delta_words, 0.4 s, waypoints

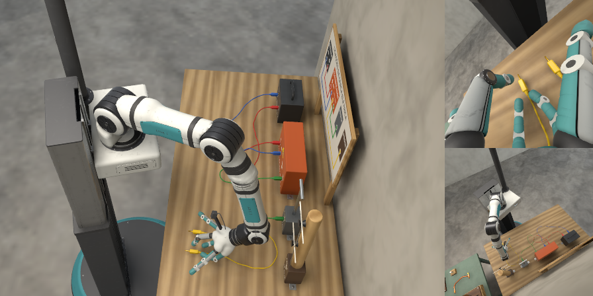R -5 1550 761, -75 65 8, 65 76 -7, 40, tips 0 -28 147, 112 -36 131, 16 22 146, -17 23 146, -113 -37 129. Base. Camera 1600, 4 79 61, 100 -5 0

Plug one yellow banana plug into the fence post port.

R left 20 down 21 away 3 tipaway 0 close 3t500502500i501499499m499499499r502499499l501500500 B500500500
